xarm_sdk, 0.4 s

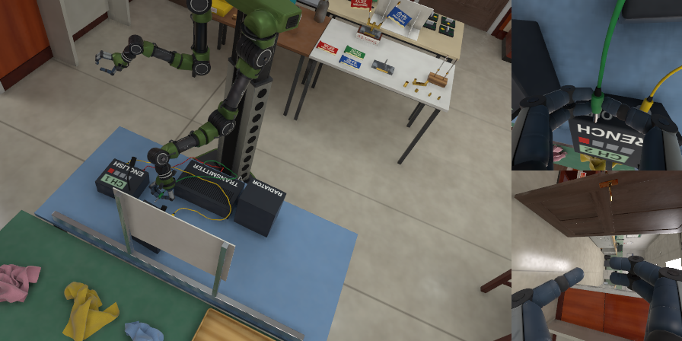R 528 -433 287, 87 -41 -26, 24 -11 96, 32, tips 0 -25 129, 12 24 131, -12 24 131. L 587 305 80, 25 -7 -97, -39 91 -17, 9, tips 0 14 128, 12 -12 130, -12 -12 130. Base. Camera 1024 1222 1631, -47 -41 -78, -79 59 16
right.set_servo_cartesian([528.2, -433.3, 286.6, 105.3, 0.0, 64.9])
right.set_gripper_position(215)
right.move_thumb(0.0, -25.1, 129.0)
right.move_index(11.5, 23.9, 130.5)
right.move_middle(-11.5, 23.9, 130.7)
left.set_servo_cartesian([586.8, 304.7, 79.6, -170.2, 11.2, -154.8])
left.set_gripper_position(61)
left.move_thumb(0.0, 13.8, 127.7)
left.move_index(11.5, -12.4, 129.9)
left.move_middle(-11.5, -12.2, 130.4)
base.move(0.0, 0.0, 0.0)

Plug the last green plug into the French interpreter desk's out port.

right.set_servo_cartesian([528.2, -433.4, 286.7, 105.3, 0.0, 64.9])
right.move_thumb(0.0, -25.4, 128.9)
right.move_index(11.5, 23.2, 130.4)
right.move_middle(-11.5, 23.1, 130.5)
left.set_servo_cartesian([585.9, 305.0, 41.6, -170.5, 11.9, -154.9])
left.set_gripper_position(0)
left.move_thumb(0.0, 5.5, 123.3)
left.move_index(11.5, -3.9, 125.7)
left.move_middle(-11.5, -3.6, 126.2)
base.move(0.0, -0.2, 0.0)
